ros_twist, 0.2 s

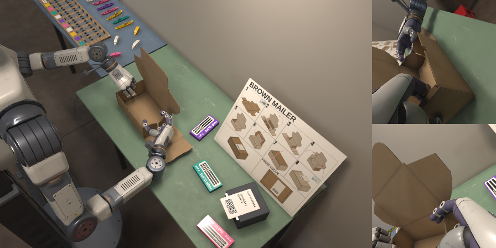R 478 -92 857, 15 98 -14, 99 -13 11, 61, tips 26 11 124, 24 85 125, 11 88 125, -10 41 63, -21 39 57. L 499 113 822, 36 -7 -93, 10 99 -4, 6, tips 14 -36 123, 23 -57 124, 5 -56 123, -10 -43 55, -21 -42 51. Base. Camera 59 -784 1927, 38 45 -81, 76 -65 0

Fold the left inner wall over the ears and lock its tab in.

right_twist: {linear: {x: 0.000, y: 0.000, z: 0.000}, angular: {x: 0.00, y: 0.00, z: 0.00}}
right_gripper: {position: 0.062}
right_thumb: {thumb_x: 0.000, thumb_y: 0.000, thumb_z: 0.000}
right_index: {index_x: 0.000, index_y: 0.000, index_z: 0.000}
right_middle: {middle_x: 0.000, middle_y: 0.000, middle_z: 0.000}
right_ring: {ring_x: 0.000, ring_y: 0.000, ring_z: 0.000}
right_little: {little_x: 0.000, little_y: 0.000, little_z: 0.000}
left_twist: {linear: {x: 0.002, y: 0.004, z: -0.033}, angular: {x: 0.00, y: 0.00, z: 0.00}}
left_gripper: {position: 0.000}
left_thumb: {thumb_x: 0.000, thumb_y: 0.000, thumb_z: 0.000}
left_index: {index_x: 0.000, index_y: 0.000, index_z: 0.000}
left_middle: {middle_x: 0.001, middle_y: -0.013, middle_z: 0.007}
left_ring: {ring_x: 0.000, ring_y: 0.000, ring_z: 0.000}
left_little: {little_x: 0.000, little_y: 0.000, little_z: 0.000}
cmd_vel: {linear: {x: 0.000, y: 0.000}, angular: {z: 0.00}}
